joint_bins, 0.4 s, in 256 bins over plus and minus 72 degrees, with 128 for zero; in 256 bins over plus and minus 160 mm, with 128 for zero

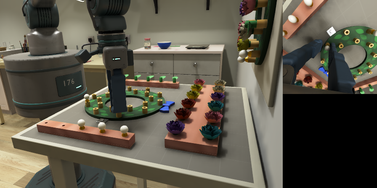R joints 22 50 85 0 44 -68, 618 -232 835, 0 0 -100, -72 69 0, 23. Torso joints 165. Camera 942 -617 1024, -52 80 -31, 84 53 -5

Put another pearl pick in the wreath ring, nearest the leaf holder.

129 125 122 128 137 122 65 128
